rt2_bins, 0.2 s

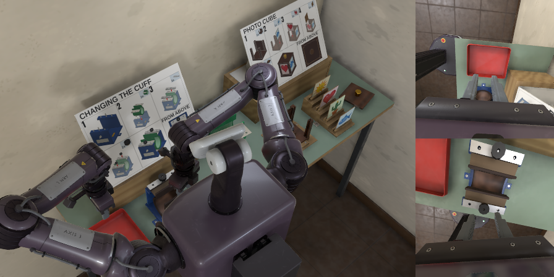R 356 -85 207, 0 0 -100, 35 -94 -1, 39. L 398 191 285, 0 0 -100, 100 5 0, 26. Base. Camera -400 411 1572, 50 -39 -77, -59 -80 2

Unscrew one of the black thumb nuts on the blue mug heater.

0 127 128 124 128 128 128 164 128 128 128 128 128 128 195 128 128 128
